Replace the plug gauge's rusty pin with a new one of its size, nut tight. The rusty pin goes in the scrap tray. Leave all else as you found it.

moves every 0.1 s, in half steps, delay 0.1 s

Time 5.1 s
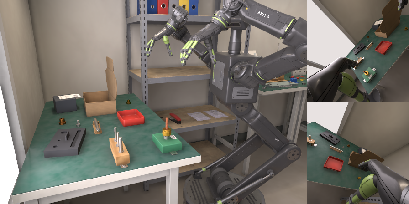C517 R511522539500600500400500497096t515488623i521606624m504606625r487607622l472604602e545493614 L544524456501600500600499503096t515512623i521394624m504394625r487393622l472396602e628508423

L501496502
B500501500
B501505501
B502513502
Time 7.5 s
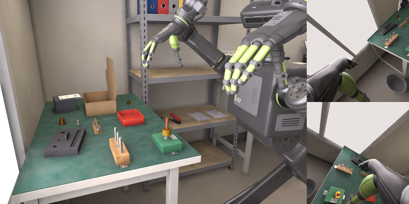C517 R509522433500600500401500488096t515488623i521606624m504606625r487607622l472604602e536493512 L549524353501600500599499513096t515512623i521394624m504394625r487393622l472396602e636507330

hold
hold
hold
hold
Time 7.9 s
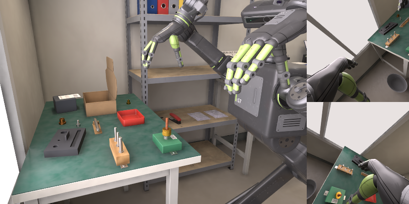C517 R509522434500600500401500488096t515488623i521606624m504606625r487607622l472604602e536493511 L550523354501600500599499513096t515512623i521394624m504394625r487393622l472396602e636507329

hold
hold
hold
hold
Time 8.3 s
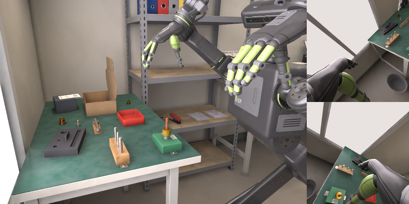C517 R509522433500600500401500487096t515488623i521606624m504606625r487607622l472604602e536493511 L550523353500600500599499513096t515512623i521394624m504394625r487393622l472396602e636508329

hold
hold
hold
Li501500500r500511501l500502501
Li502500500m501500500r500542494l502524507
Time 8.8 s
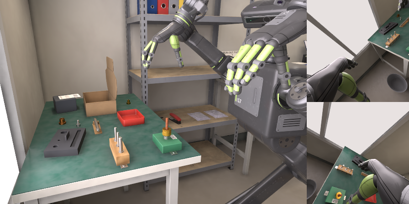C517 R509522433500600500401500487096t515488623i521606624m504606625r487607622l472604602e536493511 L550523353501600500599499513096t515512623i521394624m504394625r487393622l472396602e636508329

Li502500500m502500500r502563467l506554496
Lr503551448l507561468
Lr502523457l505538455
Ll501511465
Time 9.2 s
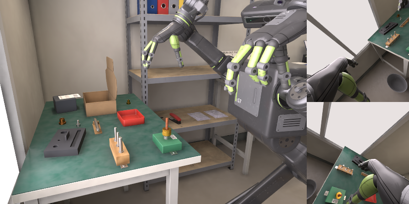C517 R509522433500600500401500487096t515488623i521606624m504606625r487607622l472604602e536493511 L550523353501600500599499513096t515512623i523394624m506394625r489457591l477451597e636508329

Ll500500486
Lr500500498l500498495
Rm500498500 Lr500500498l500499497
Ri498500500m500481499r500489501l500498501 Lr500500498
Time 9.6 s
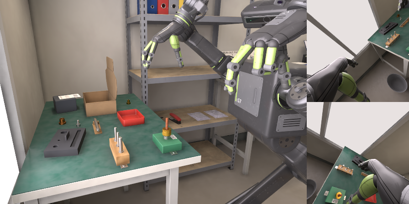C517 R509522433500600500401500487096t515488623i521606624m504606625r487607622l472604602e536493511 L550523353501600500599499513096t515512623i523394624m506394625r490461570l478461562e636508329

Ri496500500m500456485r500458494l502476507 Lr500500498l501500499
Ri495500500m502445462r502437467l506446496 Ll501500499
Rm502459456r503450448l507439468 Lr500500499
Ri498500500m502483469r502477457l505462455 Lr500499499
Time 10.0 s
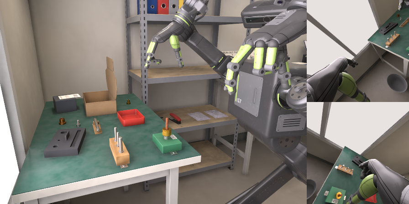C517 R509522433500600500401500487076t515488623i517605624m505552599r488550602l476562605e536493511 L550523353501600500599499513096t515512623i523394624m506394625r490461567l479461560e636508329

Rl501489465
Rm500499494l500500486 Lr500499499
Rt500501500i500499500m500500496r500501495l500501494 Lt500499500i501501500m500501500
R500504510t500512501i500489501 L500516503t500488501i500515501m500512500
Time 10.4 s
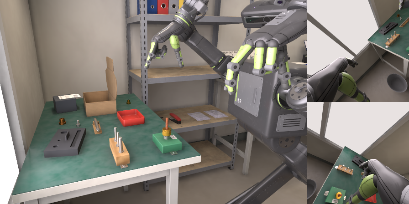C517 R509522433500600500401500487072t515488623i515605624m506544577r490539570l478538563e536493511 L550523353501600500599499513096t515512623i523395624m506394625r490460567l479461560e636508329

R500514524500498500500t500514501i500488501 L499542506500502500500i500515501
R499522537t500515501i500485501 L497570507t500486501i500513500m500512500
R500526544500496500500t500513500i500486500 L496588508500504500500t500491500i500504500
R500530549t500513500i500487500 L495598511i500503500m500505500e496574473
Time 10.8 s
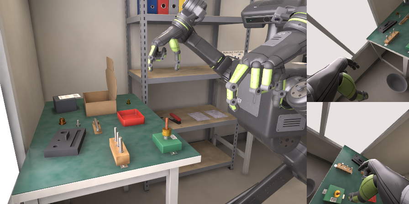C517 R509525438499600500401499486048t515504624i516589625m506544575r490540566l478539560e535495515 L549535354500600500599500512074t515498624i523411625m506407625r490460566l479461560e636515326

R501532553500496500500t500513500i500488500 L495598511500504500500t500497500m500505500e517546493
R501534556500496500500t500511500i500488500 L494598516498504501500t500495500i500503500m500502500r500500499
R502536558499496498500t500509500i500489500 L491596526497506500500t500487500i500507500m500505500r500500497l500500498
R500536559499496498500t500508500i500495500 L483584542499518498500t500501500i501500500m501501500r501500500l500501500
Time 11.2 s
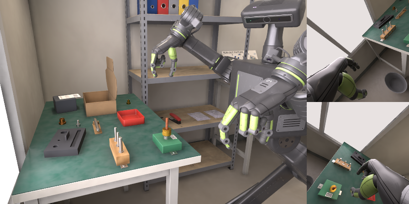C517 R509533449499600500401499483025t515519624i516573625m506544575r490540566l478539560e535500527 L548556357500600500600500508064t515492624i523414625m506412625r490460566l479461560e638525323

R499534557500496500500t500502500i500497500 L472566561500534500500t500504500i500498500r500500501l500500501
R499536554502496499500t500503500i499498500 L465542579500548500500m500499500l500500501
R499534554502496499500t500504499i500494499m500500499r500500499l501500499 L462518588500556500500
R499534554500496500500t500502500i500499500r500500499 L460500592500556500500e344618478
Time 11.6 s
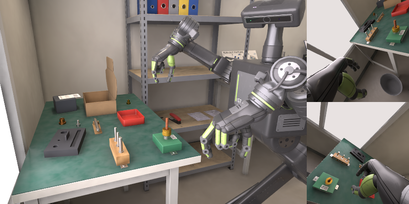C517 R510541461500600500402500480018t515524624i515569625m506544575r490540566l478539560e536507540 L543568371500600500598500480064t515493625i524413625m506413625r490460566l479461560e627532319

R501534556500496500500r501500500 L460492595500556500500e334602505
R501536556500496500500m500500501r500500501 L460486599500556500500
R500536559500494500500i499501500 L460488599500554500500
R502536558 L462488598500554500500
